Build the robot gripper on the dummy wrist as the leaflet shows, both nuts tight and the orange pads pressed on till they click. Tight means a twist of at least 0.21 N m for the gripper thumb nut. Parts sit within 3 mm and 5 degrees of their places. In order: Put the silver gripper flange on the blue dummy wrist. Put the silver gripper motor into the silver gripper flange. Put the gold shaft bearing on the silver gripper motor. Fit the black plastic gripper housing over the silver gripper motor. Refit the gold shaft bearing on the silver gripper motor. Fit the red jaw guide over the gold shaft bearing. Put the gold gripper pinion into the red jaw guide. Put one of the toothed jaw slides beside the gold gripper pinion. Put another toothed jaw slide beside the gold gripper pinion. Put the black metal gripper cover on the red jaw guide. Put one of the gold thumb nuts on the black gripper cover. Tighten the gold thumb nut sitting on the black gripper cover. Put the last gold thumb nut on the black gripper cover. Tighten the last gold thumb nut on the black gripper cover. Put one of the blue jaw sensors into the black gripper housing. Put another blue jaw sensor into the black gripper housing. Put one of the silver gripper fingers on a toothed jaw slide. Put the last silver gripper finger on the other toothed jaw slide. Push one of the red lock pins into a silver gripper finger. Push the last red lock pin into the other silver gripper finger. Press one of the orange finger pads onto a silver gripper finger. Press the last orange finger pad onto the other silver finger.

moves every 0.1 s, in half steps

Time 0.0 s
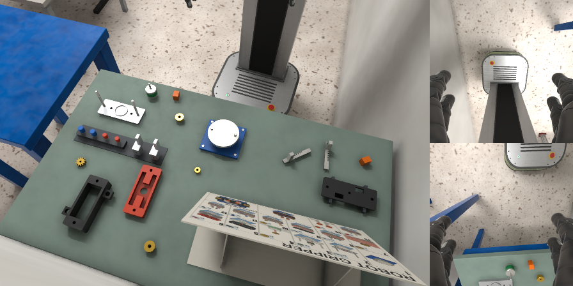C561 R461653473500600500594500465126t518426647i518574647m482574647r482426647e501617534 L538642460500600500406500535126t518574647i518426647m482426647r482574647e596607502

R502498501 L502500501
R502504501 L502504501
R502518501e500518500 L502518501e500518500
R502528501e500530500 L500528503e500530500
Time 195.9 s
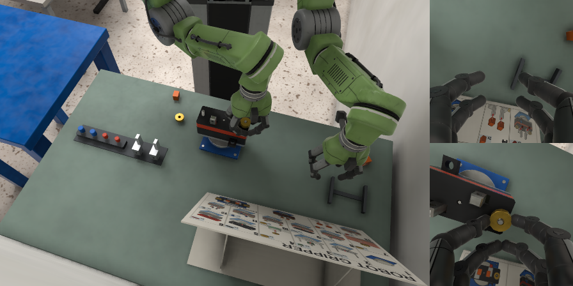C561 R518667357500600500600500497023t518480647i518519646m482507642r482494642e470628412 L569672328500600500600500496042t518529646i518471647m482471646r482529646e559626403

R491498505500568500500t500504499i500496499m500499500r500501500
R499496504500516500500t500499500i500501500m500501500r500499500
R508498503500454500500t500499500r500499500
R516498502500404500500t500498500i500502500m500502500r500498500
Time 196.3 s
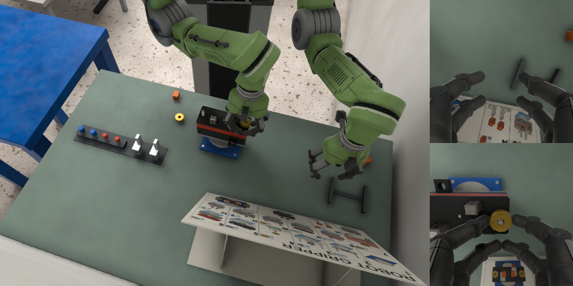C561 R517667357500600500598500483026t518479647i518521647m482508642r482493643e470629412 L569672328500600500600500496042t518529646i518471647m482471646r482529646e559626403

R518498504500386500500t500498500i500502500m500502500r500497500
R516500505500382500500t500495499i500505500m500508501r500492501
R514500508500382500500t500495499m500512503r500487503
R512498514500384500500t500497499i500503500m500513503r500487503
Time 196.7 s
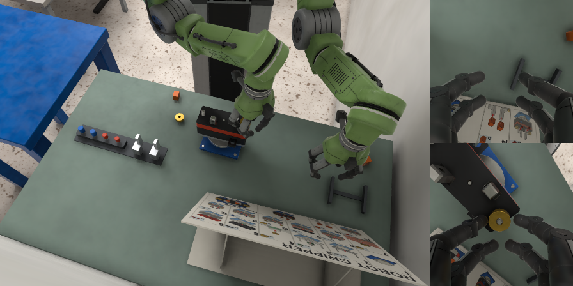C561 R521667358499600500575501566035t518474647i518525647m482514643r482486644e471626412 L569672328500600500600500496042t518529646i518471647m482471646r482529646e559626403

R508500519501384498500t500501500i500501500m500510503r500490503
R504500518501384498500t500503500i500497500m500501502r500500502
R501498518498384499500t500508500i500495500r500503501
R498498519498392499500t500510500i500495500m500496500r500505500
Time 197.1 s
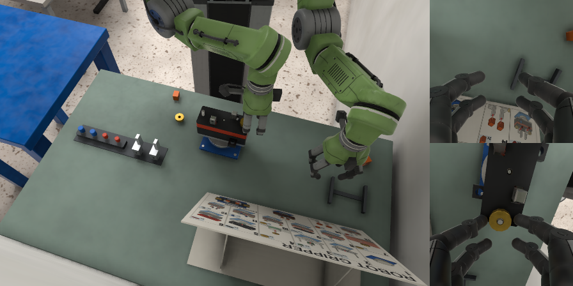C561 R522667361500600500496500600031t518476647i518523647m482521647r482480647e469623414 L569672328500600500600500496042t518529646i518471647m482471646r482529646e559626403

R499500512500434500500t500505500i500495500m500495500r500505500
R498500506500478500500t500499500i500495500m500495500
Rt500504499i500496499m500497499r500504499
R500500503500500500500t500511496i500488495m500490495r500511495
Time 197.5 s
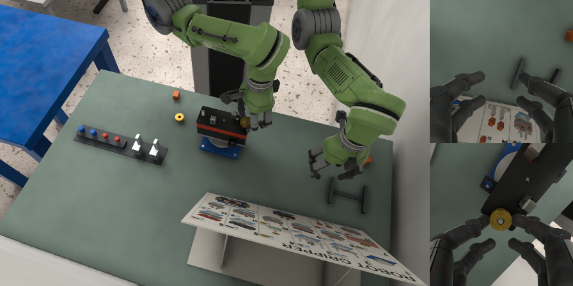C561 R522667363500600500467500594026t518479647i518520647m482516647r482484647e469622416 L569672328500600500600500496042t518529646i518471647m482471646r482529646e559626403

Rt500518494i500480492m500483492r500518492
R499498502500508500500t500517493i500478491m500483492r500517492
R499498494500550500500t500517494m500489496
R500498487500594500500t500516494i500480492m500492497r500508497
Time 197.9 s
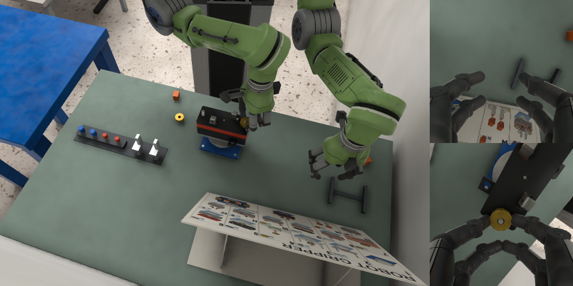C561 R522668362500600500482500598022t518481647i518519646m482506642r482495642e469623415 L569672328500600500600500496042t518529646i518471647m482471646r482529646e559626403

R497498485500614500500t500515495i500481493m500494498r500507498
R493498487500618500500t500514495i500482493r500506498
R489498489500618500500i500483494m500495498r500505498
R487500490500616500500t501513495i500485494m500496498r500504498
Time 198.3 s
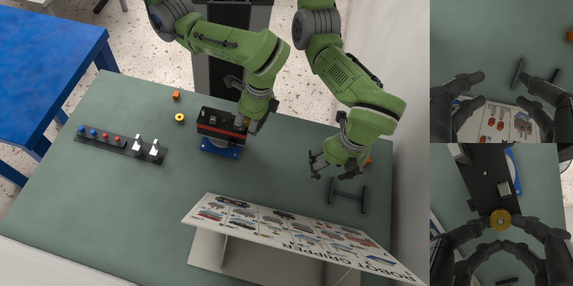C561 R521667358500600500565500576022t518480647i518519646m482507642r482495643e471626412 L569672328500600500600500496042t518529646i518471647m482471646r482529646e559626403

R485500493500616500500i500486495m500497499r500503498
R483498499500618500500t501512496r500502499
R482498504500618500500t500512496i500487496m500498500
R484500505500608500500t500509497i500490497r500502499
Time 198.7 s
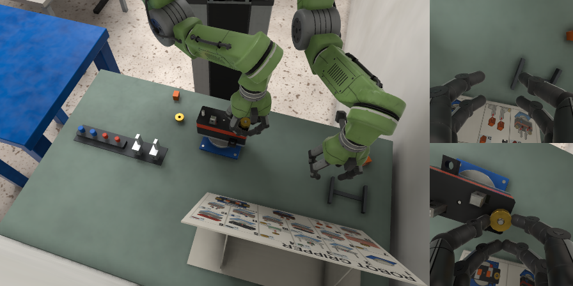C561 R518668357500600500600500497023t518480647i518519646m482507643r482494643e470629412 L569672328500600500600500496042t518529646i518471647m482471646r482529646e559627403

R491498505500568500500t500503499i500496499m500499500r500501500
R498496506500516500500t500499500i500501500m500500499r500499500
R508498503500454500500t500499500m500501500r500499500
R516500502500404500500t500498500i500501500m500502500r500498500
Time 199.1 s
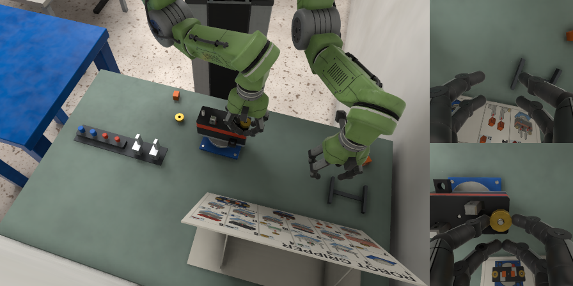C561 R517667357500600500598500483026t518478647i518521647m482508643r482493643e470630412 L569672328500600500600500496042t518529646i518471647m482471646r482529646e559626403

R518500504500386500500t500498500i500502500m500503500r500498500
R516498505500384500500t500495500i500505500m500509501r500492501
R514498508500382500500t500495499m500513502r500486502
R512500514500382500500i500503500m500513503r500486503
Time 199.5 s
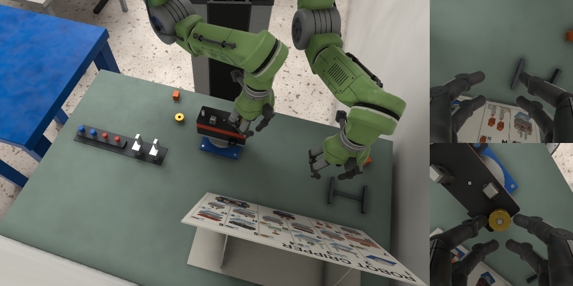C561 R521667358500600500576500565035t518474647i518524647m482515644r482486644e471626412 L569672328500600500600500496042t518529646i518471647m482471646r482529646e559626403

R509500517498384499500t500501499r500489502
R505500519498384499500t500504500i500497500m500500502r500500502
R500498520500384500500t500509500i500495500m500497501
R498498519500392500500t500510500i500495500
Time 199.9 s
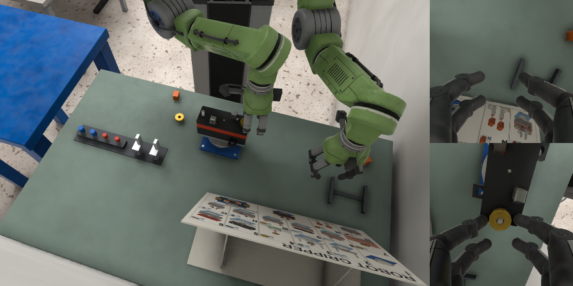C561 R522668362500600500496500600031t518476647i518523647m482521647r482479647e470624414 L569672328500600500600500496042t518529646i518471647m482471646r482529646e559626403

R499498512500434500500t500505500i500495500m500495500r500505500
R498500503500486500500t500499500i500495500m500495500
R498500496500546500500t500504498i500494498m500495498r500505498
R500500487500594500500t500511496i500486495m500488495r500512495
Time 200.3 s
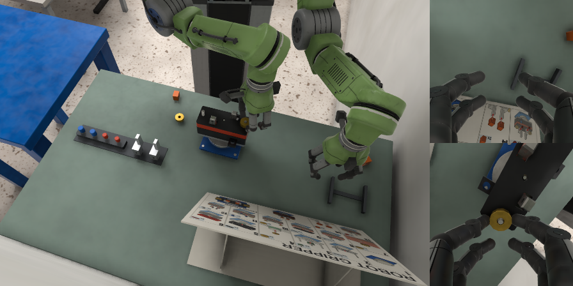C561 R522668362500600500482500598025t518478647i518520647m482516646r482484647e469623415 L569672328500600500600500496042t518529646i518471647m482471646r482529646e559626403

R498500483500614500500t500518493i500480491m500482491r500519491
R494498485500618500500t500519493i500478490m500483492r500518491
R490498487500618500500i500477490r500512494
R487498490500616500500i500478491m500491496r500510496
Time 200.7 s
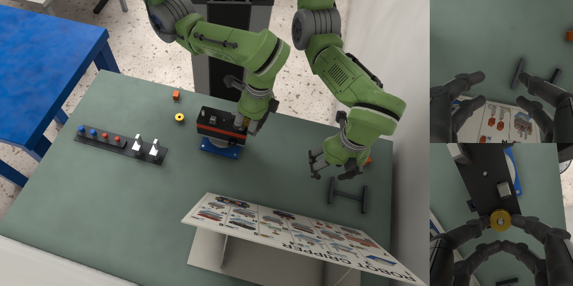C561 R521668358500600500565500576022t518481646i518519646m482506642r482495642e471626412 L569672328500600500600500496042t518529646i518471647m482471646r482529646e559626403

R485498493500616500500t501517494i500479492m500492497r500509497
R484498498500616500500t501516494
R482498501500618500500i500480492m500492497r500508496
R484498505500610500500t500512496i500485495m500494498r500505498
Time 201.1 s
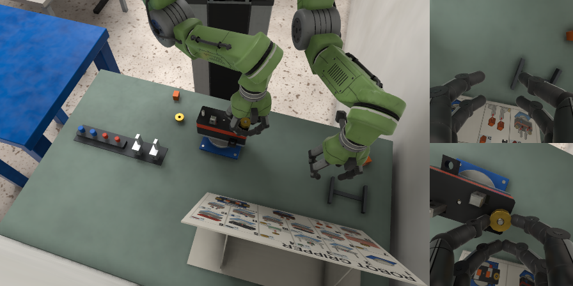C561 R518668357500600500600500497022t518480647i518519646m482507642r482495642e470630412 L569672328500600500600500496042t518529646i518471647m482471646r482529646e559626403

R491498505500568500500t500504499i500495499m500498499r500502499
R499498504500514500500t500499500i500501500m500500499r500499500
R508498503500452500500t500499500m500501500r500499500
R514498501500406500500t500498500i500502500m500502500r500498500
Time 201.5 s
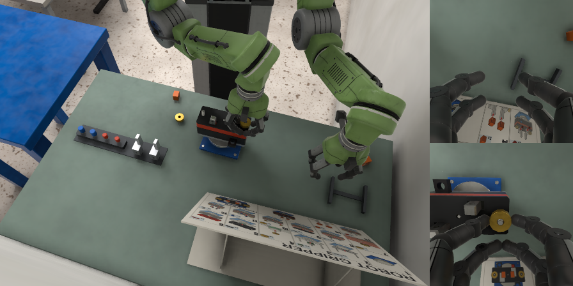C561 R517668357500600500599500483026t518478647i518520647m482508642r482493643e470630412 L569672328500600500600500496042t518529646i518471647m482471646r482529646e559626403

R518498504500386500500t500498500i500502500m500503500r500498500
R515500507500382500500t500495499i500505500m500508501r500492501
R513500510500384500500t500495499m500512502r500486502
R512498514498384499500t500497499i500503500m500513503r500486503
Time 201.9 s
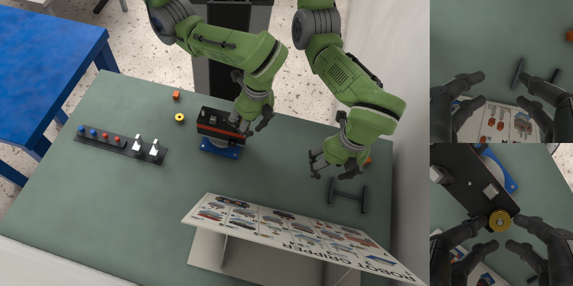C561 R521668358500600500576500565035t518474647i518524647m482514643r482487644e471627412 L569672328500600500600500496042t518529646i518471647m482471646r482529646e559626403

R509500517498384499500t500501500m500510503r500489502
R505500519500384500500i500496500m500501502r500500502
R501498518500382500500t500508500i500494500
R498500519500392500500t500511501r500503501
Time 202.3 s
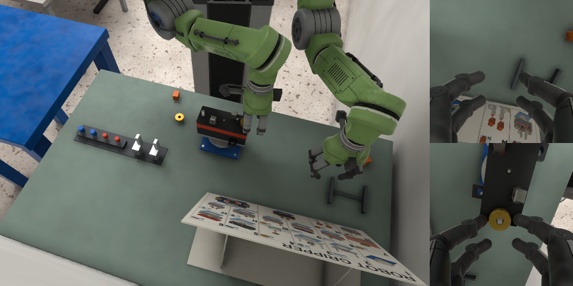C561 R523668362500600500496500600031t518476646i518523647m482521646r482479647e470624414 L569672328500600500600500496042t518529646i518471647m482471646r482529646e559626403

R499500512500434500500t500505500i500494500m500496500r500505500
R499500504500486500500t500499500i500495500m500496500
R498500496500546500500t500505498i500495498m500497499r500504499
R500498487498594499500t500512496i500487495m500490496r500511496
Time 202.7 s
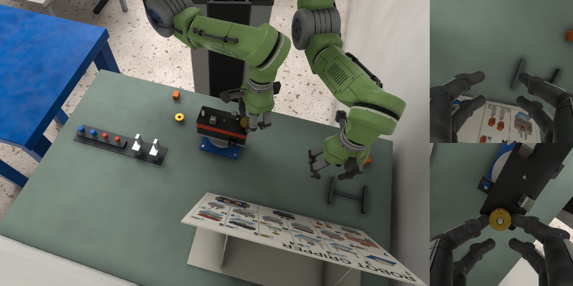C561 R522668362500600500482500598025t518478647i518519647m482517646r482484647e469624415 L569672328500600500600500496042t518529646i518471647m482471646r482529646e559626403

R498498483498614499500t500519494i500480492m500483493r500518492
R494500485500618500500t500520492i500477490m500482492r500519491
R490500487500618500500t500519493m500488495r500511494
R487498490500618500500t500516494i500480492m500494498r500506498
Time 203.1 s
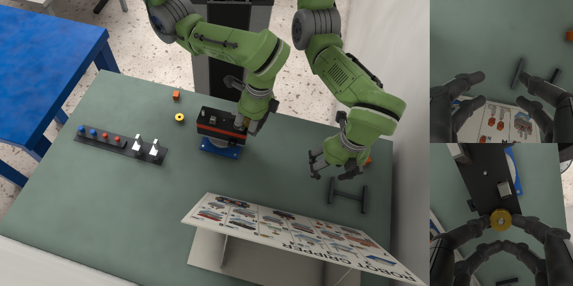C561 R521668358500600500565500576022t518481647i518519647m482507642r482495642e471627412 L569672328500600500600500496042t518529646i518471647m482471646r482529646e559626403

R484498495500616500500t500515494i500481492m500496498r500504498
R484498498500616500500t500514495i500483493m500497499r500503499
R483498502500616500500i500484494r500502499
R484498505500608500500t500510497i500488496m500498499
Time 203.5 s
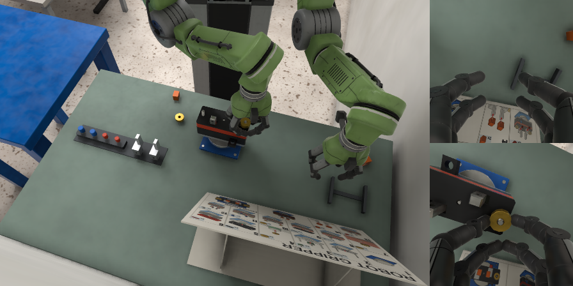C561 R518668357500600500600500497023t518480647i518519646m482507642r482495642e470630412 L569672328500600500600500496042t518529646i518471647m482471646r482529646e559626403

R489498504500568500500t500504499i500496499m500499500r500501500
R499498504500516500500t500499500i500501500m500501500r500500499
R508498503500454500500t500499500i500501500m500501500r500499500
R514498501500406500500t500498500i500502500m500502500r500498500
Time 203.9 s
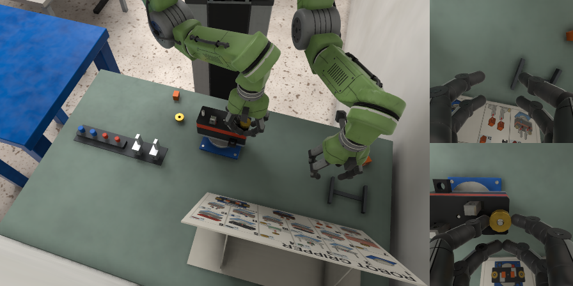C561 R517668357500600500599500483026t518478647i518521647m482508643r482494642e470630412 L569672328500600500600500496042t518529646i518471647m482471646r482529646e559626403

R518498504500386500500i500502500m500502500r500497501
R516498505500384500500t500495499i500505500m500508501r500491501
R513500510500384500500t501495499m500512503r500486503
R512500514500382500500i500503500m500512503r500486503
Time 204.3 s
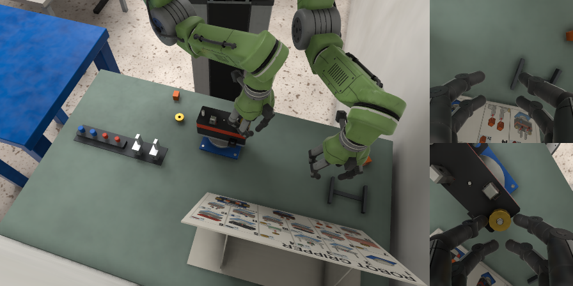C561 R521668358499600500576500565035t518474647i518524647m482515644r482486644e471627412 L569672328500600500600500496042t518529646i518471647m482471646r482529646e559626403

R509498517498382499500t501500500m500510503r500490503
R505498519498384499500t500503500i500496500m500500502r500500502
R500500520500384500500t500509500i500494500m500497501
R498500519500392500500t500511500r500504500
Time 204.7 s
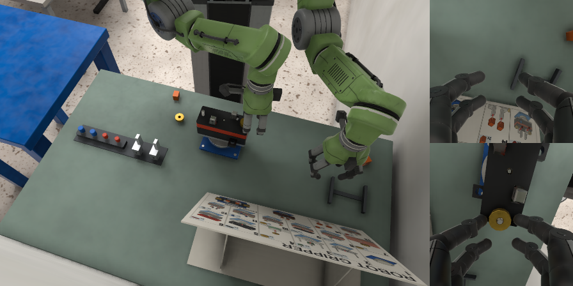C561 R522668362500600500496500600031t519476647i518523647m482521647r482479647e470625414 L569672328500600500600500496042t518529646i518471647m482471646r482529646e559626403

R499500512500434500500t500505500i500494500m500495500r500505500
R499500504500478500500t500501499i500498499m500498499r500502499
Rt500507497i500489496m500490497r500510497
Rt500513495i500481492m500483493r500517493
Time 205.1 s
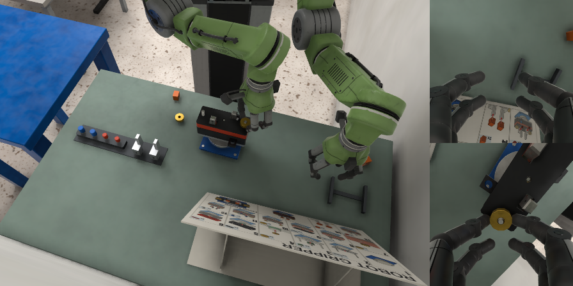C561 R522668363500600500467500594025t519479647i518520647m482516646r482484646e469624415 L569672328500600500600500496042t518529646i518471647m482471646r482529646e559626403

R499498502500508500500t500517494i500476490m500480491r500521491
R499498494500550500500r500515493
R500498487500594500500t500517493m500489495
R497498485500614500500t500516494i500478491m500491496r500509496
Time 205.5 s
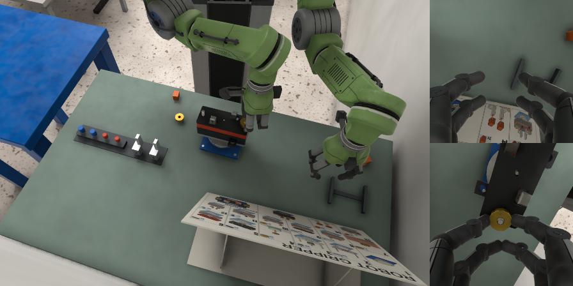C561 R523668361500600500503500600022t519480647i518519646m482506642r482495642e470625414 L569672328500600500600500496042t518529646i518471647m482471646r482529646e559626403

R494498485500616500500i500479492r500508496
R489498489500616500500t500515495i500480493m500492497r500508497
R485498491500618500500m500493497r500507497
R483498492500618500500t500515495i500481493
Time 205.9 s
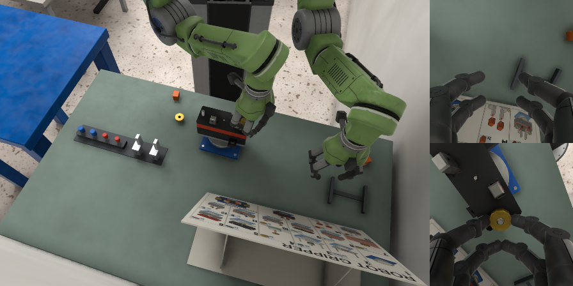C561 R521668357500600500580500560022t518480647i518519647m482506642r482494642e471628412 L569672328500600500600500496042t518529646i518471647m482471646r482529646e559626403

R482500496500616500500t500514495i500482493m500494497r500506497
R482500504500616500500t500513495i500483493m500495498r500505498
R482498506500610500500t500509497i500488496m500497499r500503499
R489498507500568500500t500503499i500496499m500499500r500501500
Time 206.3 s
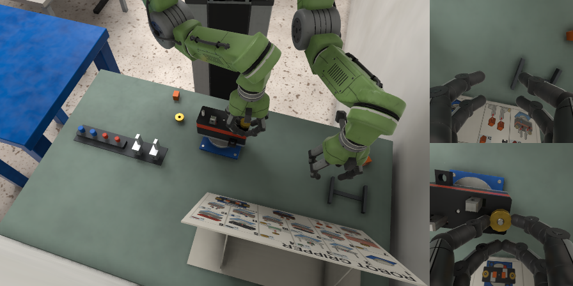C561 R517668357500600500597500477023t518480647i518519647m482506643r482494643e470631412 L569672328500600500600500496042t518529646i518471647m482471646r482529646e559626403

R499498504500514500500t500499500i500501500m500501500r500499500
R508498503500454500500t500499500
R515498504500406500500t500498500i500502500m500502500r500498500
R518498504500386500500t500498500i500502500m500502500r500498500
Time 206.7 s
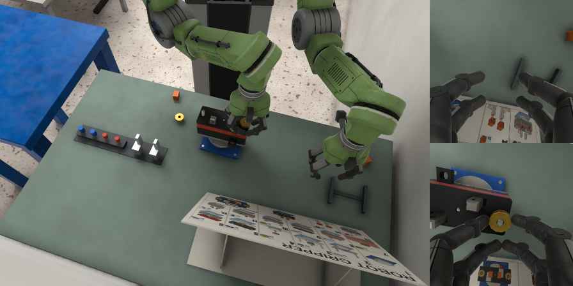C561 R518668357500600500600500503027t518477647i518521647m482508643r482492643e470630412 L569672329500600500600500496042t518529646i518471647m482471646r482529646e559626403

R516500505500382500500t500495500i500505500m500508501r500492501
R514500508500382500500t501495499m500513502r500487502
R512500514500384500500t501497500m500514503r500486503
R509500517500384500500t500501499r500489502
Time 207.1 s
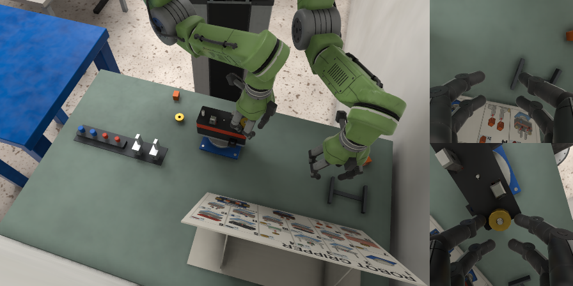C561 R522668359500600500560500580037t519472647i518525647m482519645r482482645e471627412 L569672328500600500600500496042t518529646i518471647m482471646r482529646e559626403

R505500519500384500500t500504500i500496500m500500502r500500502
R500498520498382499500t500509500i500494500r500503501
R496498518498390499500t500510500
R499500512500434500500t500505500i500494500m500495500r500505500
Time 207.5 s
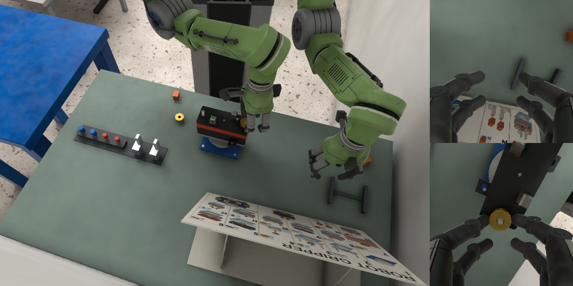C561 R522668362500600500476500597026t519479647i518521647m482520647r482480647e469625415 L569672328500600500600500496042t518529646i518471647m482471646r482529646e559626403

R499500504500486500500t500503499i500495499m500495499r500504499
R499500494500546500500t500508496i500486494m500488495r500512495
R500500487500594500500t500515494i500479491m500481492r500518492
R497498485500614500500t500515494i500479491r500517493
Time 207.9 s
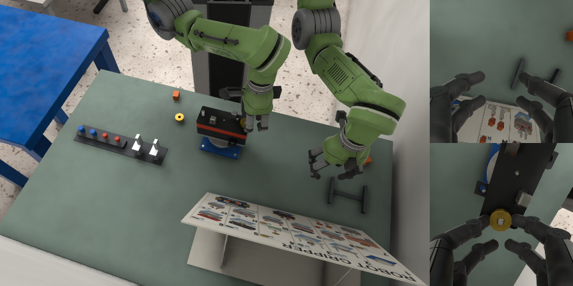C561 R522668361500600500503500600023t519480646i518519646m482508643r482491643e470626414 L569672328500600500600500496042t518529646i518471647m482471646r482529646e559626403

R494498485500618500500t500517494i500477491m500487495r500513495
R490498487500618500500m500491496r500510496
R487498490500618500500t500516494i500478491r500509496
R485498493500616500500t500515494i500480492m500492496r500507496
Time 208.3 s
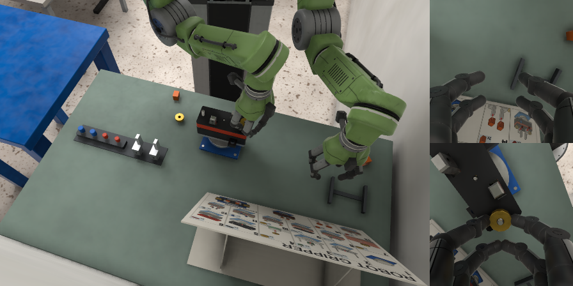C561 R521668358500600500580500560022t518480647i518518646m482506642r482494642e471628412 L569672328500600500600500496042t518529646i518471647m482471646r482529646e559626403

R482498496500616500500t500514495i500481493m500494497r500506497
R482498501500616500500i500482493r500505498
R484498505500608500500t500510496i500487495m500496498r500504498
R491498505500568500500t500503499i500495499m500498500r500502500
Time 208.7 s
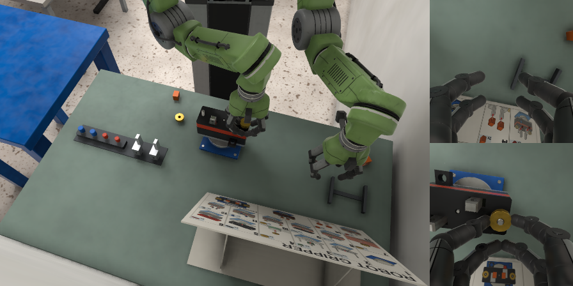C561 R517668357500600500597500478023t518480647i518519646m482506643r482494642e470631412 L569672328500600500600500496042t518529646i518471647m482471646r482529646e559626403

R496496505500516500500t500499500i500501500m500501500r500500499
R508496503500454500500t500499500i500501500m500501500r500499500
R516498502500404500500t500498500i500501500m500502500r500498500
R516500502500384500500t500498500i500502500m500502500r500498500
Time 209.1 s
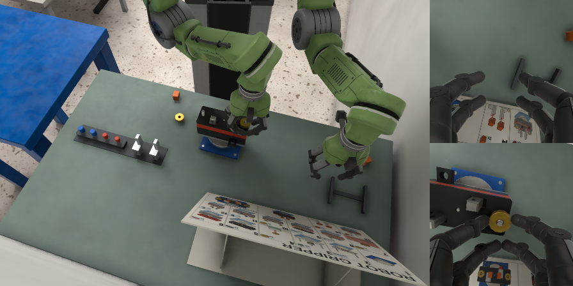C561 R518668357500600500600500504027t518477647i518520647m482508643r482492643e470630412 L569672328500600500600500496042t518529646i518471647m482471646r482529646e559626403

R516500505500384500500t500495500i500505500m500508501r500492501
R514500511500384500500m500513502r500487502
R512498514498384499500t500497500m500514503r500486503
R508500516498384499500t500501500m500511503r500490503
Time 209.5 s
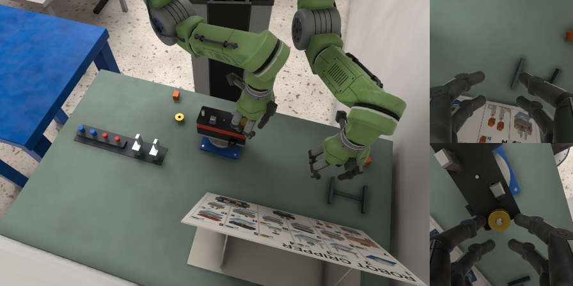C561 R522668359500600500559500580036t518473647i518525647m482518645r482481644e471628412 L569672328500600500600500496042t518529646i518471647m482471646r482529646e559626403

R504500518500384500500t500504500i500496500m500500502r500499502
R501498521500384500500t500509500i500494500
R498498519500392500500t500506500m500495500r500504501
R497500510500432500500t500506500i500494500m500495500r500504501
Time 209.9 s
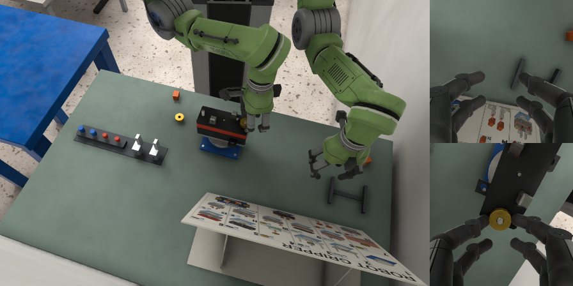C561 R522668362500600500477500597026t518479647i518521647m482519647r482480647e469625415 L569672328500600500600500496042t518529646i518471647m482471646r482529646e559626403

R499500504500484500500t500502499i500497500m500499500r500502500
R501500496500546500500t500508497i500490496m500491497r500508497
R500500487500596500500t500514494i500481492m500484493r500516493
R497500485498614499500t501517494i500479491m500481492r500518492
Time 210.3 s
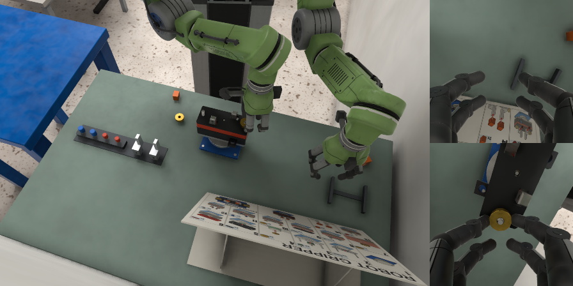C561 R523668361500600500504500600023t518480647i518519647m482511644r482488644e470626414 L569672328500600500600500496042t518529646i518471647m482471646r482529646e559626403

R494498485498616499500t501516494
R490498487500618500500t501517494i500479492
R486498489500618500500t500516494i500480492m500493497r500507497
R484498495500616500500t500515495m500494498r500506498
